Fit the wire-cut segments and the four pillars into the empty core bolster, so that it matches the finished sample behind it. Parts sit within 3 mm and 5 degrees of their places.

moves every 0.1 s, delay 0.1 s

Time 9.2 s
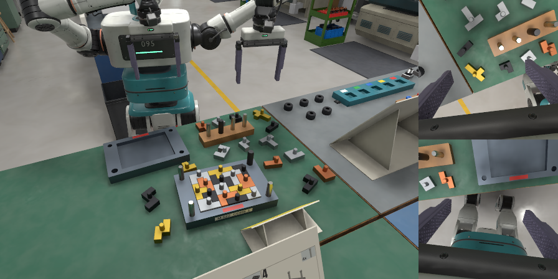C539 R457603461500600500401500488128e383548451 L543610464500600500401500488128e568553534

hold
B495500495
B481500484
B467501472
B460501467
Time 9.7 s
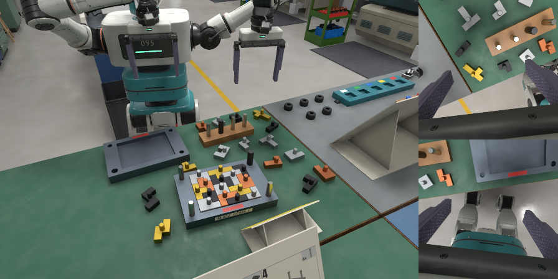C539 R453603467500600500400500493128e379548461 L539610466500600500400500493128e567553535

L499499501 B463501470
B476500480
L501501499
hold
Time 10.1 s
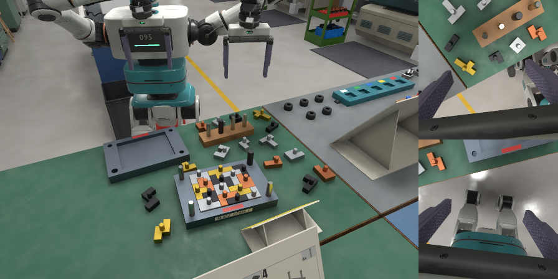C539 R447603479500600500400500499128e374548476 L533609472500600500400500499128e566552538

hold
L500500500
hold
hold
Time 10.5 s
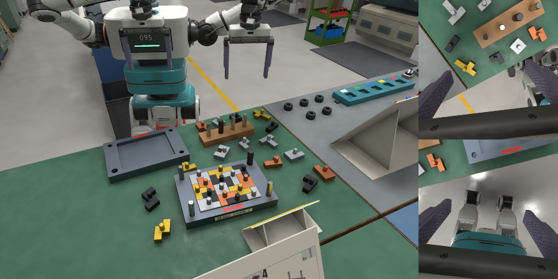C539 R448603478500600500400500499128e374548475 L533610471500600500400500499128e566553538

hold
R491495499500501500500
R479490497
R463490494500503500500
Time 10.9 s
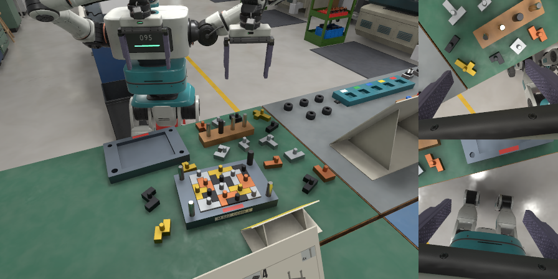C539 R444601477500600500400500500128e370548476 L533610471500600500400500499128e566553538

R449494492500504500500
R441497491500504500500e445509511
R439500491500504501500e445512515
R439502491500505501500e447512521
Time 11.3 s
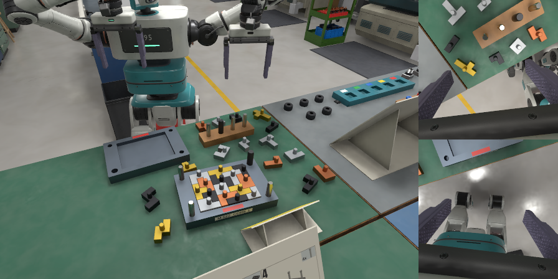C539 R419599473501600499400501506128e347552480 L533610471500600500400500499128e566553538

R438503491501505501500e449509528
R438503491501505501500e452513530
R438504491500504501500e457515532
R439506490500504501500e461515534
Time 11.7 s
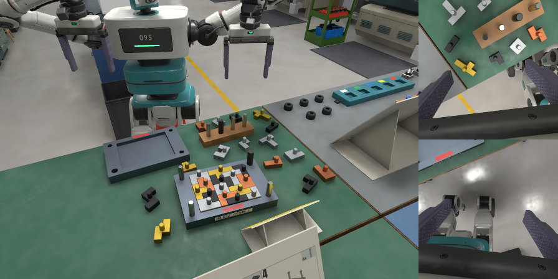C539 R392601469501600500401501513128e325558494 L533610471500600500400500499128e566553538

R439506490500505501500e466519532
R439508490500505501500e471523529
R439510490500504501500e475524528
R441511490500504501500
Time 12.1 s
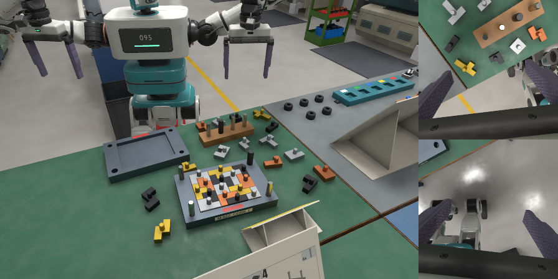C539 R366604465501600500402501520128e311568508 L533610471500600500400500499128e566553538

R445513491500504501500
R459514493500504502500
R475513496
R488508497
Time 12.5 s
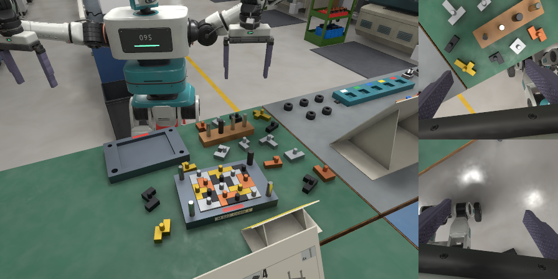C539 R347610463500600501403500525128e306576516 L533610471500600500400500499128e566553538

hold
hold
hold
R500500500
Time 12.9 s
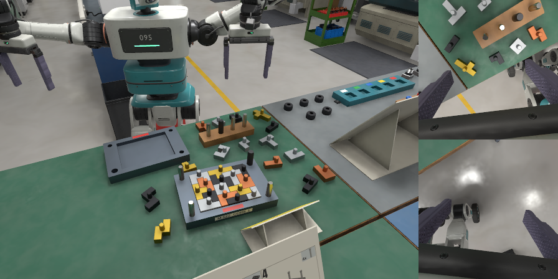C539 R346611462500600500403500525128e306576516 L533610471500600500400500499128e566553538

hold
hold
L501500500499500501500
L502501500499501502500
L504502499499502503500e503505505
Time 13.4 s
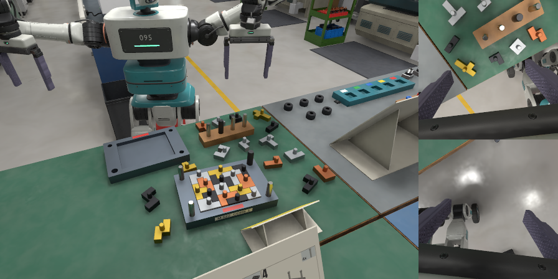C539 R346611462500600500403499525128e306576516 L534610471498600499400498500128e567554538

L505502499498502504500e503506508
L504503499497502504500e505510509
L504504498496503505500e507514509
L504505497496504506500e508516509
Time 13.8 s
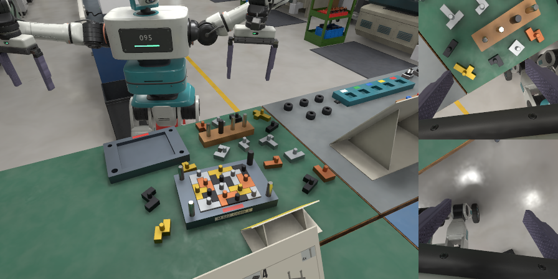C539 R346611462500600500403500525128e306576516 L535611471493600496400493503128e568557541

L504506496495505507500e507518507
L502507495494507507500e508522508
L499508494494508508500e508524506
L496509492494509508500e507523502
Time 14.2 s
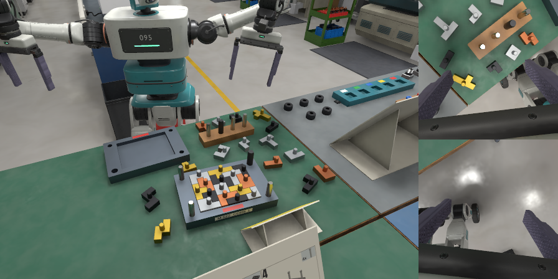C539 R346611462500600500403500525128e306576516 L536614468479597488403481515128e573568545

L493510490493510508500e507526500
L490509488491512508500e506527498
L486509486491514508500e505527492
L482508484490515508500e504527487
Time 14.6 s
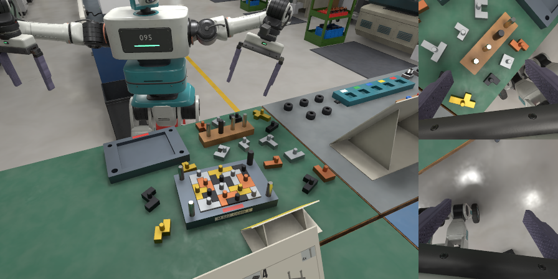C539 R346611462500600500403500525128e306576516 L533618464466592482409473532128e575577545

L477507482490517507500e503527484
L473505481489518506500e501523480
L470504480488519504500e500520477
Re500497501 L467501481488520503500e498516474
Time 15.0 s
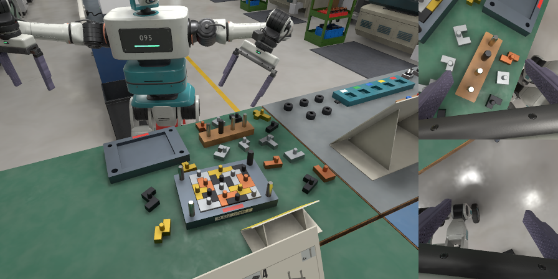C539 R346611462500600500403499525128e306576516 L520621455451584479427473562128e576591535

Re500499502 L466500483489521502500e496511471
L468500485490521499500e495508468
L472502489493520497500e494502468
L477504492495520494500e492497468
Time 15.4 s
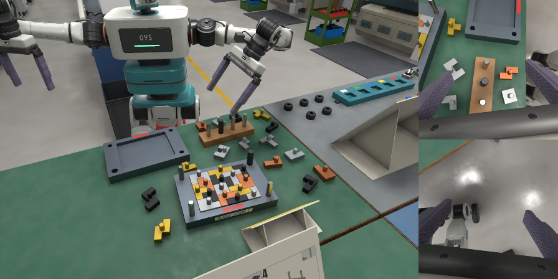C539 R346611462500600500403499525128e306575516 L508621449445582483448482583128e574594525

L482504494496520492500e491492468
L486504495497519491500e490488470
Re500499501 L489503496497517489500e488485473
L492501496498516488500e488480476
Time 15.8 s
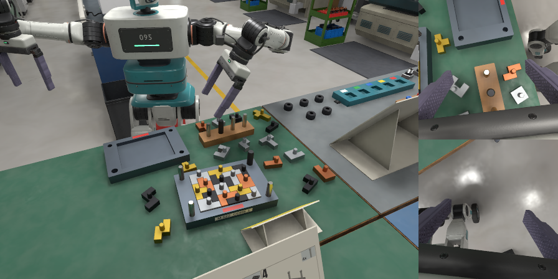C539 R346611462499600500403499525128e306575516 L500623446454589495476493597128e569589508

L496499496498515487500e488479479
L499497495497514487500e487478481
L502497495498513487500e487477484
L504495495498511488500e488476488
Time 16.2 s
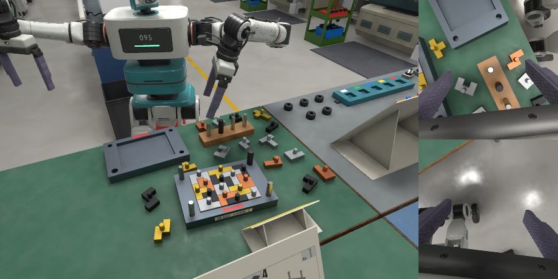C539 R346611462500600500403499525128e306575516 L499622444472596501498498600128e563580499

L506494496498510488500e489478491
L508493496498508488500e489480492
L508493496499507490500e490482494
L508493497499506491500e491483496
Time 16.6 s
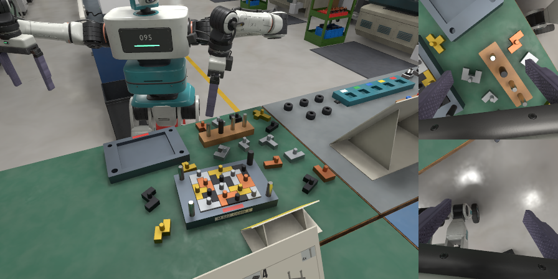C539 R346611462500600500403499525128e306575516 L502620442487599501509500600128e559572496

L507494497499504492500e493485498
L506494498499503494500e494488499
L505496499500502496500e496491500
L503497499500501497500
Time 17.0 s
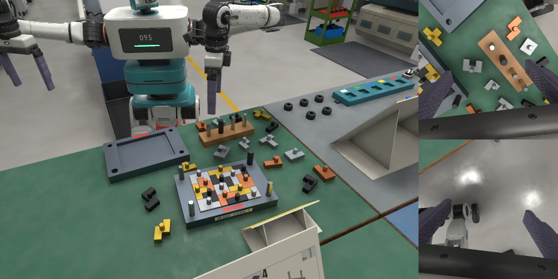C539 R346611462500600500403499525128e306575516 L505617441498600500516500599128e556566495

hold
hold
L500501498500500500460
L494503491500500500460
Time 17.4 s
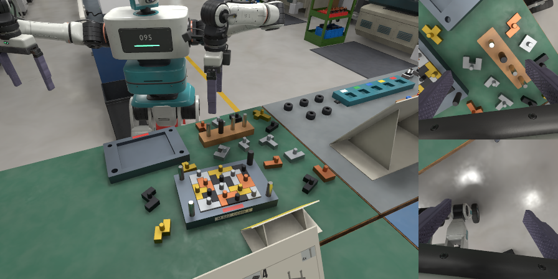C539 R346611462500600500403499525128e306575516 L505616441500600500516500599128e555564495

L487507481500500500460
L479518469
L473530460499500500460
L470538456499500500460e464509467
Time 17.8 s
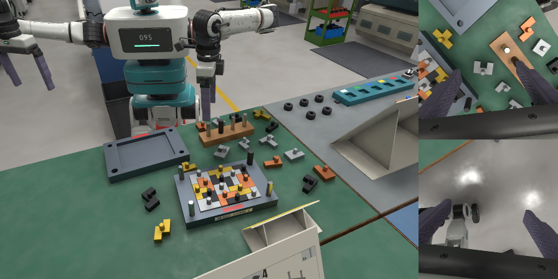C539 R346611462499600500403499525128e306575516 L497624428500600501516499599082e545566484

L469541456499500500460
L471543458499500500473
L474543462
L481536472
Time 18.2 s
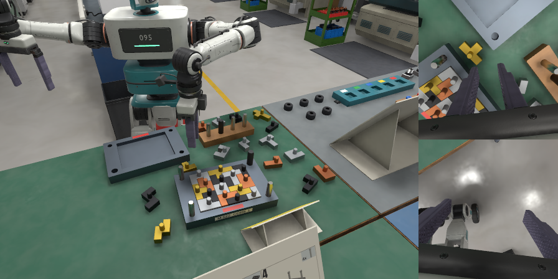C539 R346611462499600500403499525128e306575516 L484642410500600501516499599034e527574471

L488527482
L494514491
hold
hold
